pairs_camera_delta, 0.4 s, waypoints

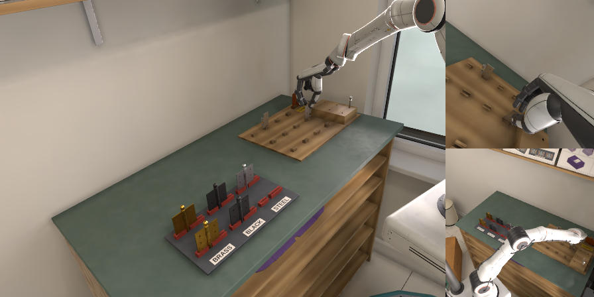R 366 -198 1378, 5 82 56, -70 -37 61, 14, tips 22 50 177, 34 86 178, 9 85 178, -14 57 93, -30 56 85. Base. Camera 671, -11 -85 -51

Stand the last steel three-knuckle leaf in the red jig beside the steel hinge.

position x=+2 y=+10 z=+6 rotation rx=+0.1 ry=+0.0 rz=+0.0 grip=-14 thumb thumb_x=+0 thumb_y=+8 thumb_z=+0 index index_x=+0 index_y=-10 index_z=+0 middle middle_x=+0 middle_y=-10 middle_z=+0 ring ring_x=+0 ring_y=+0 ring_z=+0 little little_x=+0 little_y=+0 little_z=-1 | base forward=+0 left=+0 turn_left=+0.0
